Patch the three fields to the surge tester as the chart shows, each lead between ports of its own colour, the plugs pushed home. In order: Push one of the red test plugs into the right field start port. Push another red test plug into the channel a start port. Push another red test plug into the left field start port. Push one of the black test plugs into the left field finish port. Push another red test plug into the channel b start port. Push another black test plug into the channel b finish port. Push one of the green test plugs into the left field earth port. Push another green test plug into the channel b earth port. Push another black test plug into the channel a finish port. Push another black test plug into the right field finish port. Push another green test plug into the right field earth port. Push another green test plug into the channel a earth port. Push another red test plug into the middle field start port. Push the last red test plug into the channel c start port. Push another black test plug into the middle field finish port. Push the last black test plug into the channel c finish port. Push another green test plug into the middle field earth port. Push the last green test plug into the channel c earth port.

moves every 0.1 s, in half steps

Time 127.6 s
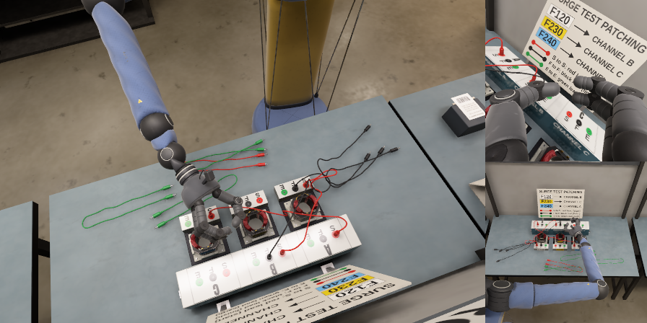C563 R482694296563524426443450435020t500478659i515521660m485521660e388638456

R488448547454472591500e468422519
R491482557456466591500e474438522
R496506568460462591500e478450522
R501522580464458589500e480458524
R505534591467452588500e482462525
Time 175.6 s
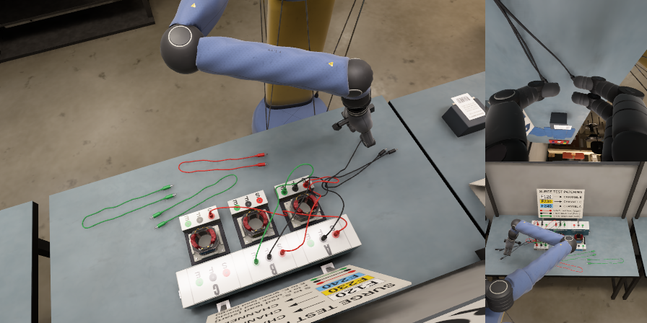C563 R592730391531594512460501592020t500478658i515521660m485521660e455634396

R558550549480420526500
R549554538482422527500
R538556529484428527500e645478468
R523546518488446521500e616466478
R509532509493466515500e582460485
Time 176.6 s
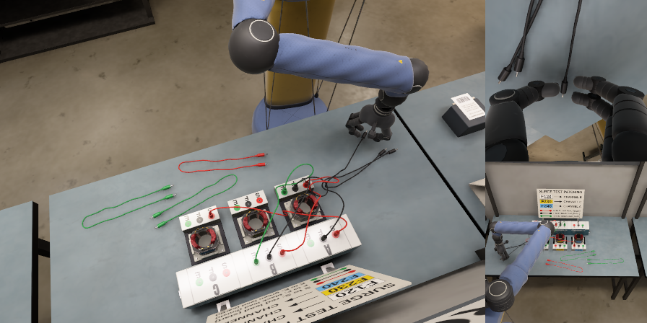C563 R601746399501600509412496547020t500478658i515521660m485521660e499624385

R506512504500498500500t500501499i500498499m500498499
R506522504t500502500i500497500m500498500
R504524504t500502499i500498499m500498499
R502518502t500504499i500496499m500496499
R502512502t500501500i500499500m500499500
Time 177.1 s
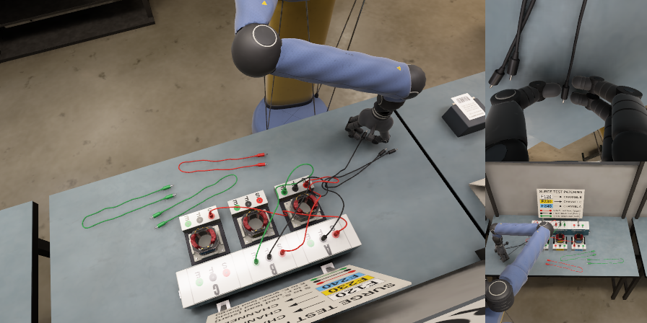C563 R601751399501600510411496546014t500481657i515518659m485517659e500627385

R502508502t500502499i500497499m500498499
Rt500499501i500500501m500500501
Ri500501501m500501501
Rt500503501i500497501m500497501
Rt500504501i500496501m500496501
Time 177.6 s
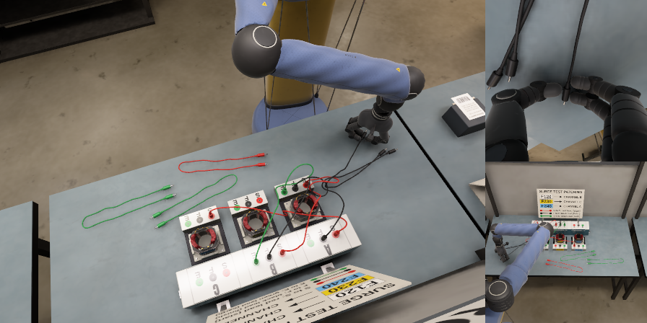C563 R601752399501600509411496546011t500482658i515516659m485516660e500628385

Rt500504501m500495500
Rt500504500i500496501m500495500
Rt500499500i500496501m500500499
Ri500495501
Ri500495500
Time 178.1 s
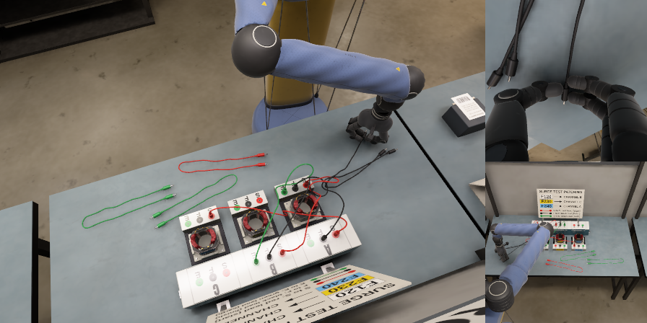C563 R601752399501600509411496546007t500483659i515511660m485514660e500628385

Ri500495500
Rt500501499i500499500
Rt500504498i500498499m500497499
Rt500507497i500496498m500495498
Rt500508496i500495497m500494497
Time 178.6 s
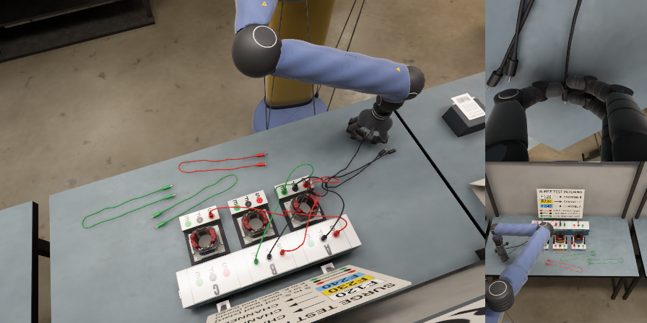C563 R601752399501600509411496546005t500484658i515509660m485514659e500628385

R502498502m500495498
R502492502
R502484502t500504499i500497499m500497499
R502474502t500502499i500498499m500498499
R502464502e499462494
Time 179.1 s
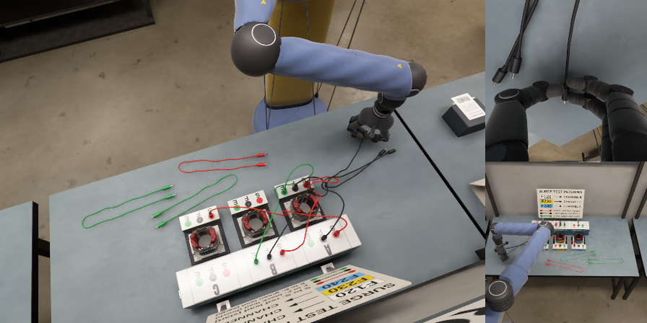C563 R601748399501600509411497546004t500485658i515510660m485513660e500627385

R502460502e507440491
R502462502t500503498e507448493
R502476502i500497498m500497499e496480498
Rt500504498i500496498e496498500
Rt500505498m500496499
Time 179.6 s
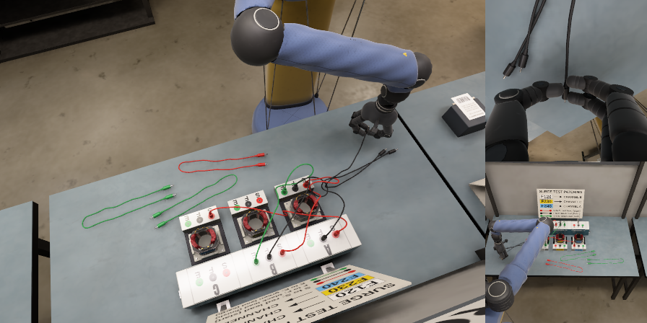C563 R601742399501600509411497546004t500485658i515509660m485513660e500617384

R502498502i500495498m500496498
Rm500495498
R502492502500504498500t500506497i500494497
R498474500503522490500t500507496m500494497
R492452495508542481500i500494497e405498508
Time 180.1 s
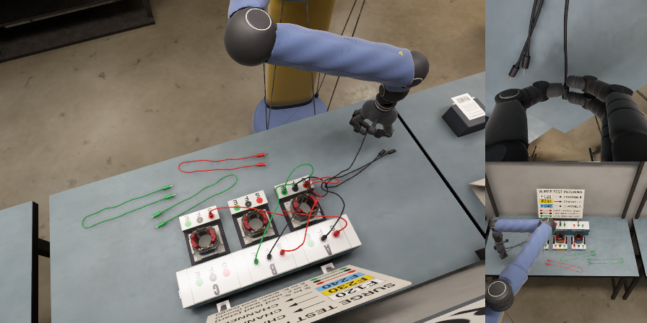C563 R602740399505599510415499552003t500485658i515509660m485513660e496617384

R479436484514560475500t500508496m500493497e372492516
R472428476516568473500i500493496e355502526
R465428467518572471500t500509495e344518539
R459430460522574472500t500510495i500492496m500492496e341524551
R454430452524574472500e342524561
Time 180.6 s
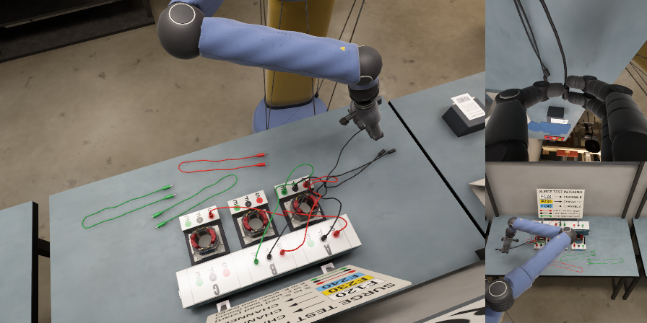C563 R593720390538592511468501595003t500486659i515509660m485513660e459618392

R446432445524572472500e350524570
R439430441525572470500e355522578
R431428434527572470500
R424428427529572468500
R418428423529572466500
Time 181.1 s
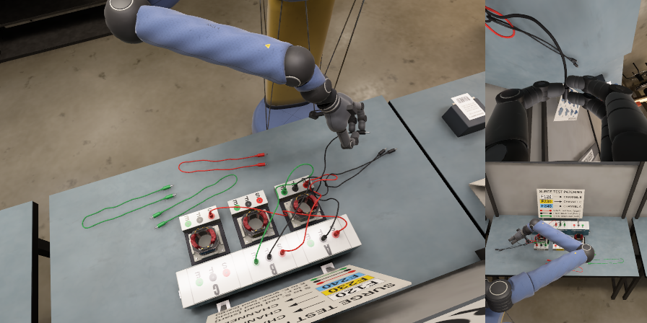C563 R577703373562578499526480595003t500486659i515508660m485513661e423622412

R414430423529568466500
R414432423529562468500e406502589
R412434422529560468500e419498584
R412438424527556466500e427502582
R408442426527554466500e435498577
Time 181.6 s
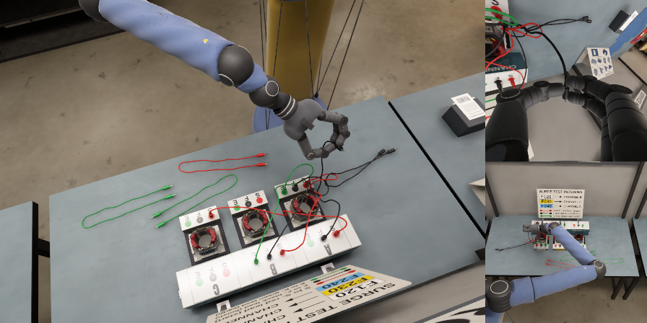C563 R551684349576559475562442553003t500486659i515508660m485513661e399623434

R402446426527554466500
R400450425527552464500
R398458427529550462500
R394466429531548462500
R391478433531548460500e465500557
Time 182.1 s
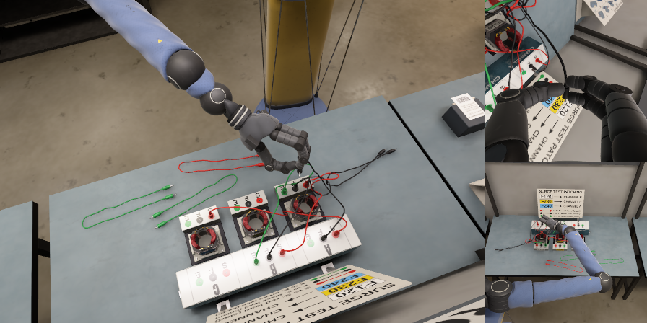C563 R526673330577546456554416508003t500486659i515508660m485513661e387622451

R389490439534548459500e469502554
R384504444536546455500e474506550
R382520452536544453500e476506548
R383538464536544455500
R384554474538542455500
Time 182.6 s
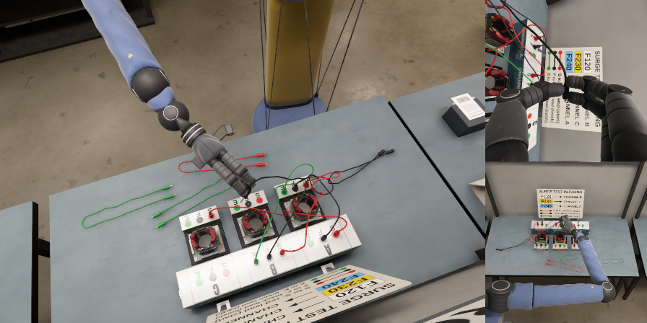C563 R491678314569533436505409458003t500486659i515508660m485513660e380623464

R391566487538538453500
R394576497538538451500
R399582506538536451500
R407588512538534449500
R416600515539534445500e501530514
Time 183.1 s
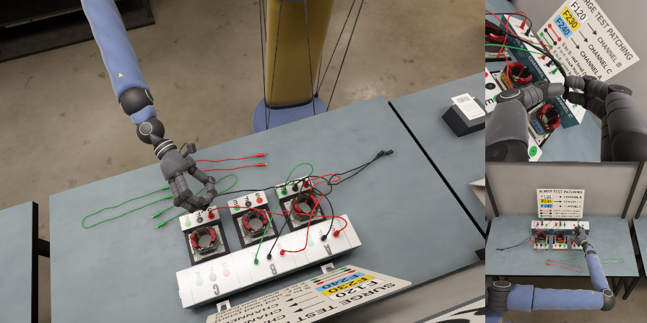C563 R462701314561529426450441436003t500486659i515508660m485513660e377627473

R428608516537534441500
R447612514535534439500
R465612511531530438500
R486592505522524448500
R498564502515518463500
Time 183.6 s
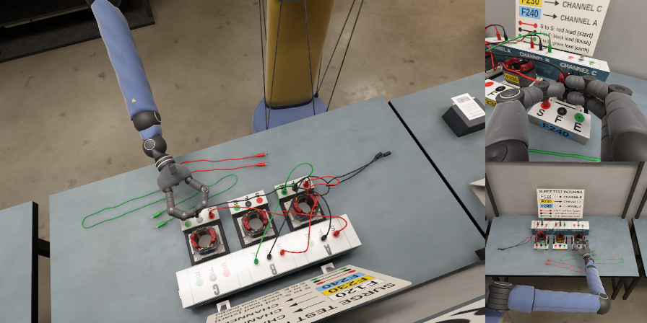C563 R451729316554521419417496444003t500486659i515508660m485513660e381643474

R502532500508512479500
hold
hold
hold
hold
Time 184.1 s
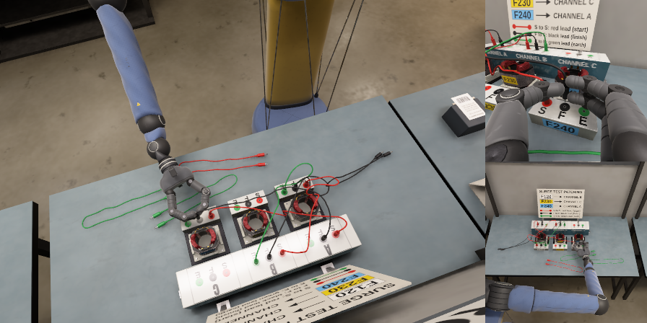C563 R451731316552519417415502447003t500486659i515508660m485513660e382647474

R502506502t500512493i500491495m500490495
R502514502502500500500t500514491i500489494m500488494
R504514502e507508489
R504506502e507506491
R502504502i500489494
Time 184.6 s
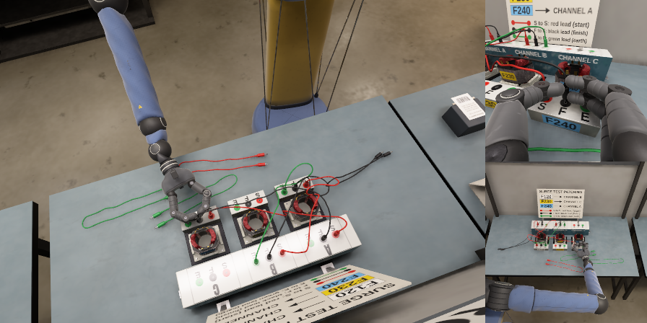C563 R451735316552520417415503447002t500486660i515508660m485513661e383648473

R502504502
R502508502
R502512502
R502514502
R502516504
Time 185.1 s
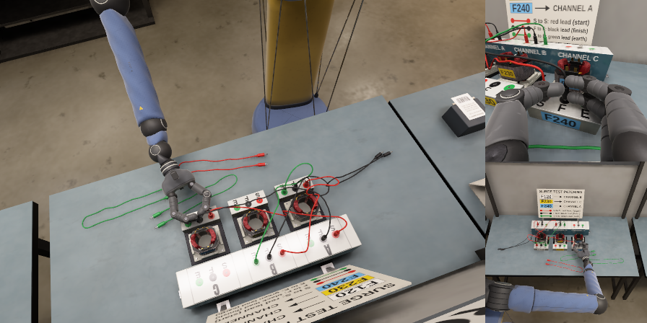C563 R451737316552520417415503447002t500486660i515508660m485513660e384650473

R502516504
R502520504
R504522502
R504518502
hold
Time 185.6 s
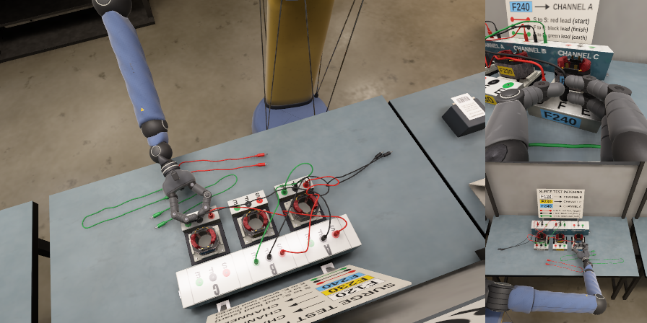C563 R451738316552519417415502447002t500486660i515508660m485513660e385652472

hold
R502510502
R502504502
hold
hold
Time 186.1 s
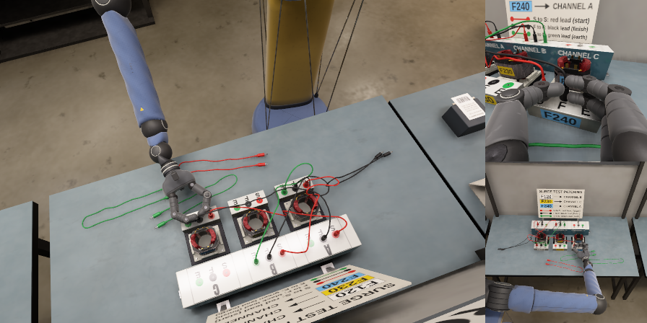C563 R451738316552520417415503447002t500486660i515508660m485513660e385651473

Rt500513491i500491494m500489494
R504504502t500505496i500500497m500497497
Rt500495499i500509499m500505499
Rt500492501i500511500m500508500
Rt500491501i500513501m500508500
Rt500495500i500507501m500509502
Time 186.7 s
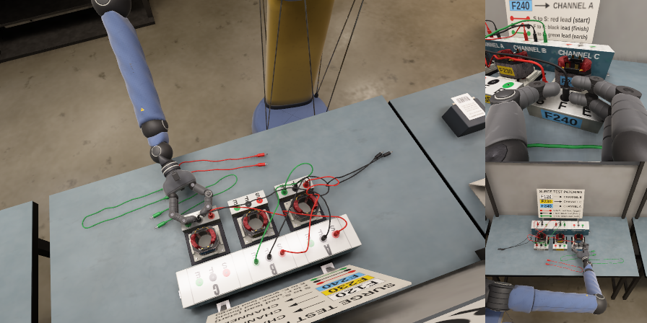C563 R451739316552520417415502447018t500478660i515519660m485517658e385651472

Rt500499499m500508502
Rm500507502
R498498506m500507502
R493492513
R488484523m500505502
R483476533
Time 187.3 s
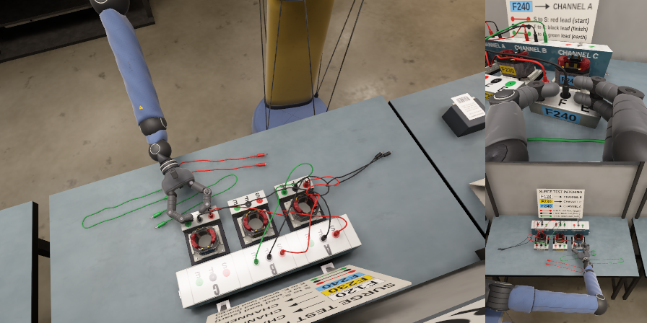C563 R449738319552520417415503447023t500478659i515521660m485525661e383649474

R479464536501494508500m500498500
R483450539504484524500m500496499
R475444534504476545500m500496499
R463450529507468563500m500497499
R452460520510464571500
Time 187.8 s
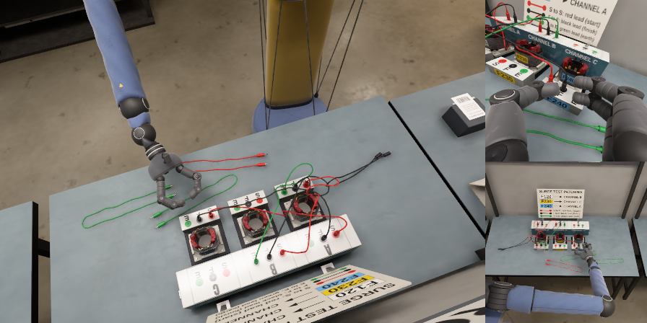C563 R442727327555539426427480435021t500478659i515521660m485522660e375629480

R446476501510462569500
R447492486513462565500
R450506474515462561500e524500434
R456514468519464556500e537516413
R459520464524464554500
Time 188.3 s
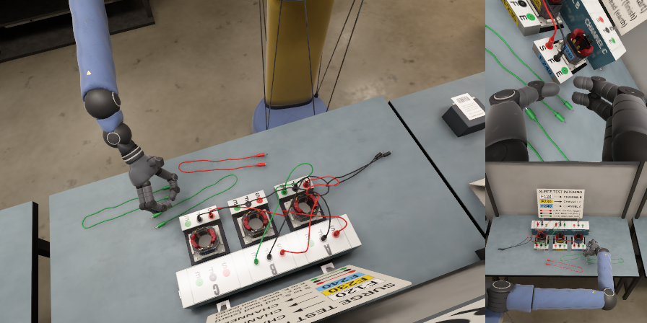C563 R428728324544574449472458414021t500478659i515521660m485521660e377623471

R469522467526464550500
R478526472528466548500
R484526475530468547500
R490528477532470547500
R496528482534472545500
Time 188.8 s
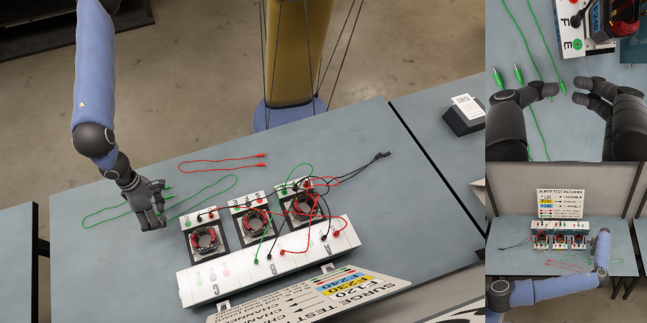C563 R420737317519596481515478404021t500478659i515521660m485521660e395626440

R501530488535474543500e624494360
R503528492529480537500e619496377
R502524494522488528500e604504404
R502514500514494519500e577510436
hold
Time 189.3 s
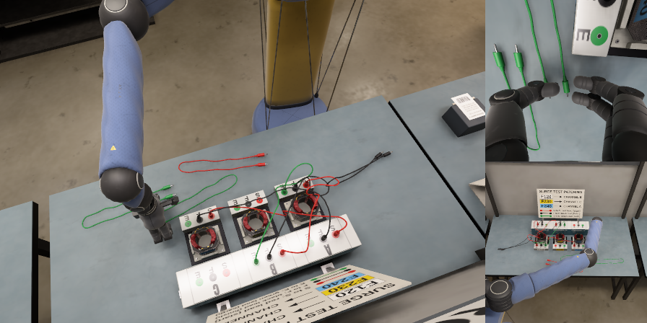C563 R419746316494600504533506406021t500478659i515521660m485521660e418625416

hold
hold
hold
hold
R502510502498502500500i500499500m500499500
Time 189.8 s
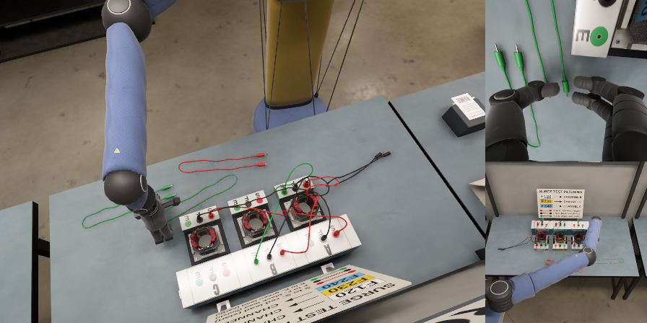C563 R420745315493600505533507406021t500478659i515521660m485521660e420625415

R502524502496502498500t500503498i500498499m500497499
R502526504t500501500i500499500m500499500
R502516502t500504498i500497499m500497499
R502510502t500499501i500500501m500500501
R502506504t500499501
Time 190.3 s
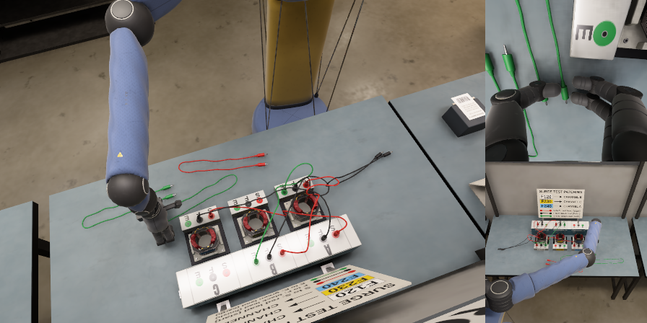C563 R420752315494600504532506405016t500481657i515519659m485518659e420628415

R502502504
Rm500501500
Rt500504500i500496500m500496500
Rt500505500i500495500m500495500
Rt500505500m500495500
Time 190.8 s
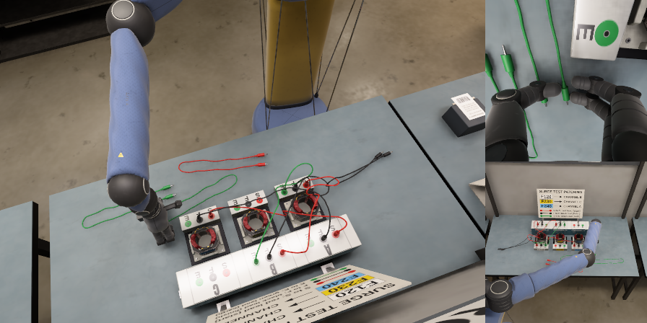C563 R420752315494600504532506405013t500482659i515517660m485517660e420629415

Rt500504500i500495500m500495500
Rt500499500i500495500m500499500
Ri500495500
Ri500495500
Rt500501500i500501500m500499499
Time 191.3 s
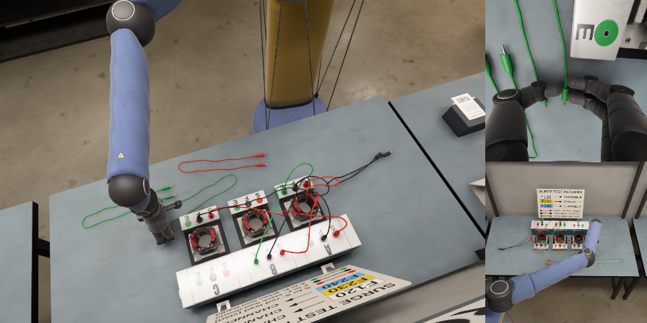C563 R420752315494600504532505405007t500482658i515510660m485514660e420629415

Rt500504498i500500499m500497498
Rt500507497i500497498m500494497
Rt500507496i500495497m500493497
R502488502t500506497i500495498
R502480504
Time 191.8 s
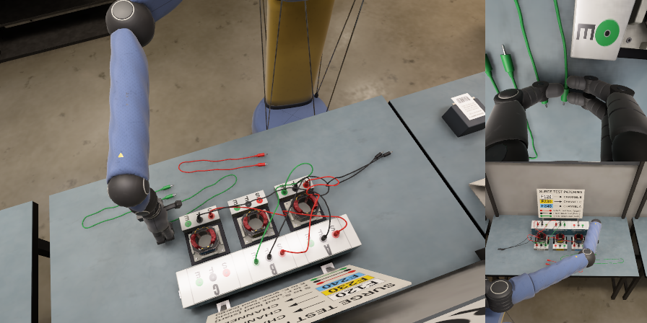C563 R420752315494600504532505405004t500485657i515510659m485512659e420629415

R502470504t500506497i500495498
R502464504
R504460502m500494498
R504460502
R502472502
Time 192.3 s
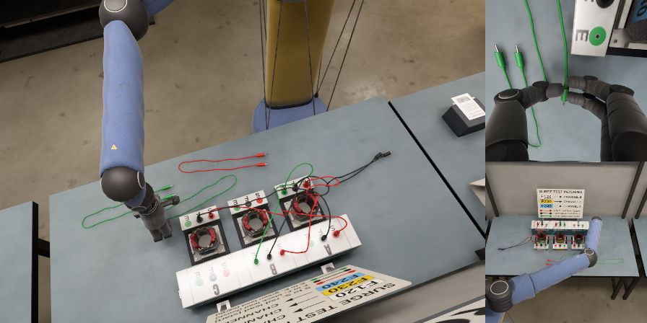C563 R420744315494600503532505405003t500485658i515510659m485512660e417625417

hold
hold
hold
hold
R501494506
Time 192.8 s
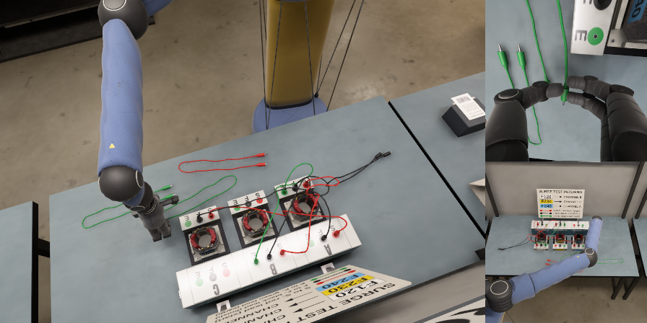C563 R420742315494600504532505405003t500485658i515509659m485512660e417624416

hold
hold
hold
R505486506487504491500t500508496i500493497m500493496
R509474509474510480500t500509496
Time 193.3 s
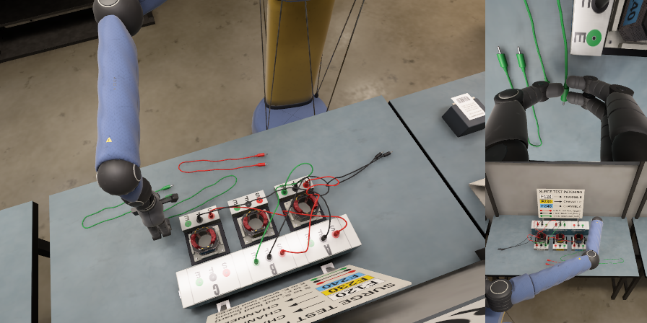C563 R420741316498600498530498405003t500485658i515509659m485512660e413624420

R507464515466518469500m500492496
R513464513463524465500
R515466513463528461500t500509495i500493496e412504615
R521468512464532455500e420500620
R523468512464534451500
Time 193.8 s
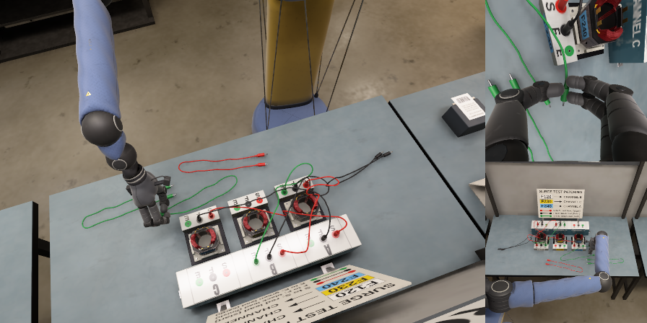C563 R425733317525590464499463407002t500486658i515509660m485512660e388624450

R525470514468534447500
R525470514472534446500
R527472512475532442500
R531472509475530438500
R534474505475528434500
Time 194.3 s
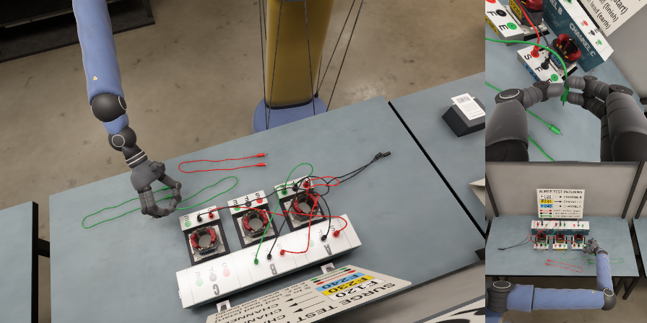C563 R432726319547560435450458424002t500486658i515509660m485512660e376624473

R534480497478524432500
R531488491478522430500
R532506483478522430500
R530526480480520432500e546626482
R523538484484516447500e550622480
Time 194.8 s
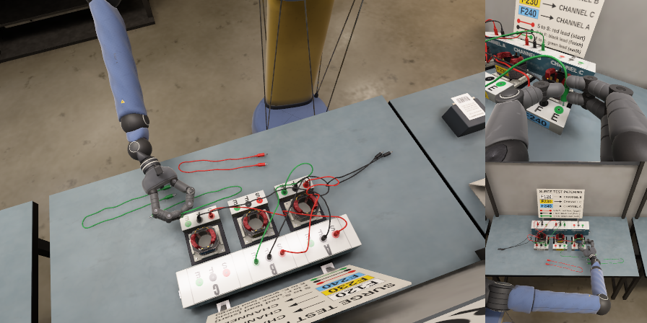C563 R440727314556516419420488442002t500486658i515509660m485512660e380643475

R515538489487512465500e548604484
R508522495492508481500
hold
R502496502
R502498502498502498500
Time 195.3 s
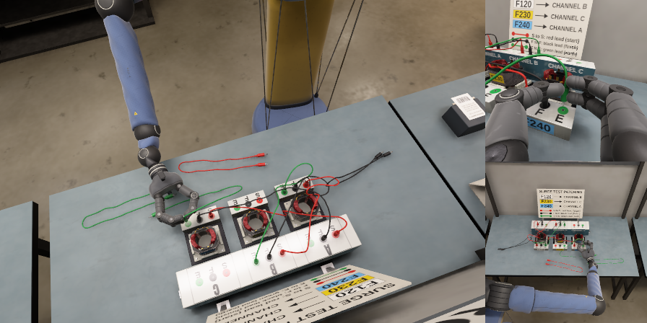C563 R441731313554506416416495446002t500486658i515509660m485512660e386655474

hold
hold
hold
hold
R504500498500500502500t500511494i500491496m500491496
R504506496500500504500t500513493i500490495m500489495
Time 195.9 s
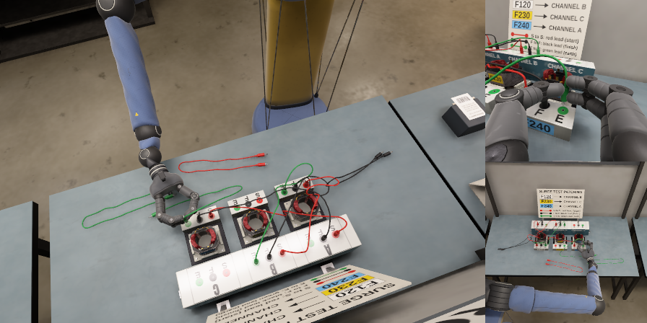C563 R441732312553505416416495446002t500486658i515509660m485512660e386656473

R504508498t500513492m500489494
R502506500i500489494m500488494
R502502502t500513492
R502502502
R502504502
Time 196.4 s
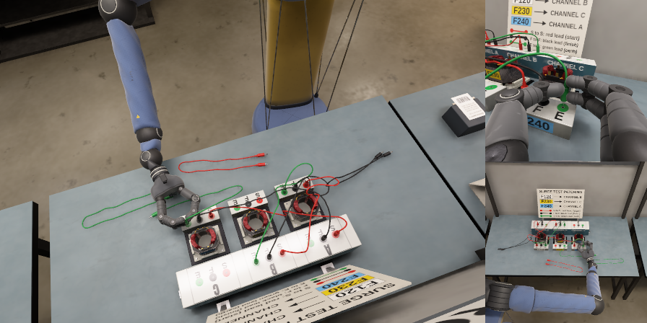C563 R442734312553506416416494446002t500486659i515509660m485511660e388658472

R502506502
R500506506
R497506508
R500506506
R500508506
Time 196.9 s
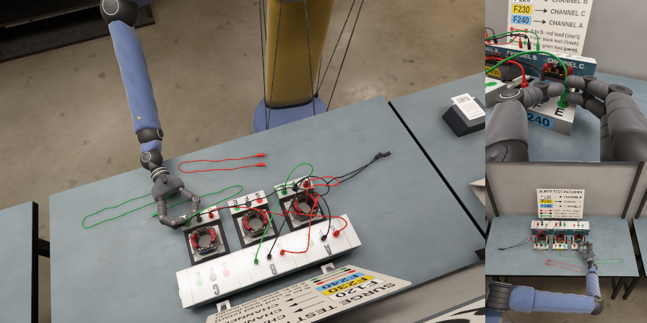C563 R441736312553505416416494446002t500486659i515508660m485511660e388659472

hold
hold
hold
R502500504t500513492i500491494m500490494
R502498502500496502500t500505496i500499497m500497497
